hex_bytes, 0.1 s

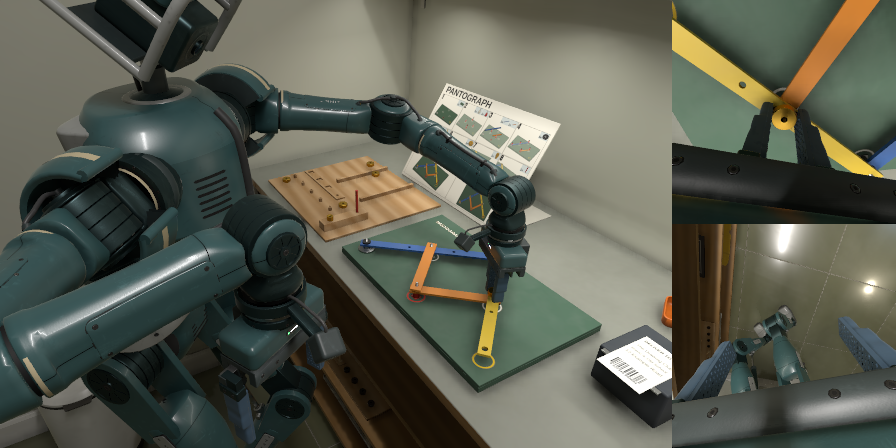R -73 445 376, -1 100 0, -58 0 -82, 110. L 291 616 753, 0 100 0, -8 0 100, 24. Base. Camera 676, -2 52 86, 100 3 0

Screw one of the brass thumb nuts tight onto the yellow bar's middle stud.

8008008008008008000007F78007FF7FD8019F0FFF800800800
